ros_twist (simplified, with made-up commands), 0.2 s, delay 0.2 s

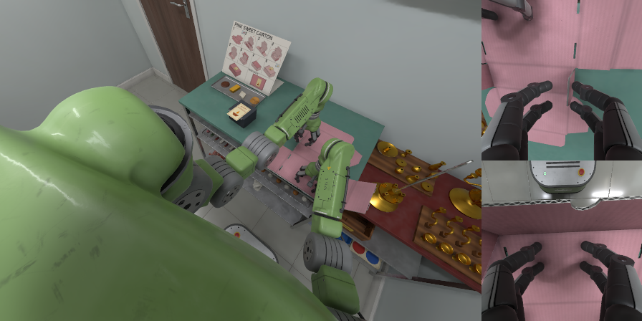R 490 -19 818, -3 0 -100, 0 100 0, 60, tips 18 -38 147, 18 38 146, -18 38 147, -18 -38 146. L 640 107 886, 2 -15 -99, -2 99 -15, 29, tips 18 23 147, 18 -22 146, -18 -23 146, -18 22 147. Base. Camera 83 43 1510, 38 31 -87, 64 -77 0

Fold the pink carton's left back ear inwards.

right_twist: {linear: {x: 0.007, y: -0.007, z: 0.070}, angular: {x: 0.00, y: -0.20, z: -0.01}}
right_gripper: {position: 0.060}
right_thumb: {thumb_x: 0.000, thumb_y: 0.000, thumb_z: 0.000}
right_index: {index_x: 0.000, index_y: 0.000, index_z: 0.000}
right_middle: {middle_x: 0.000, middle_y: 0.000, middle_z: 0.000}
right_ring: {ring_x: 0.000, ring_y: 0.000, ring_z: 0.000}
left_twist: {linear: {x: -0.197, y: 0.071, z: 0.025}, angular: {x: 0.09, y: -0.23, z: 0.01}}
left_gripper: {position: 0.029}
left_thumb: {thumb_x: 0.000, thumb_y: 0.000, thumb_z: 0.000}
left_index: {index_x: 0.000, index_y: 0.000, index_z: 0.000}
left_middle: {middle_x: 0.000, middle_y: 0.000, middle_z: 0.000}
left_ring: {ring_x: 0.000, ring_y: 0.000, ring_z: 0.000}
cmd_vel: {linear: {x: 0.000, y: 0.000}, angular: {z: 0.00}}
